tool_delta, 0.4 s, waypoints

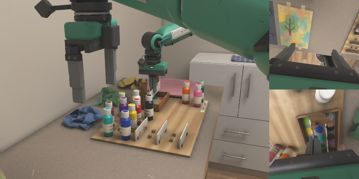R 77 339 1079, 3 100 6, -93 1 36, 2. L -74 143 480, 0 100 0, 37 0 93, 110. Base. Camera 1242, 0 30 95, 100 1 0

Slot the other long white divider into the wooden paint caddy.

R504501509499500500498 L500500501500500500500 B500500500
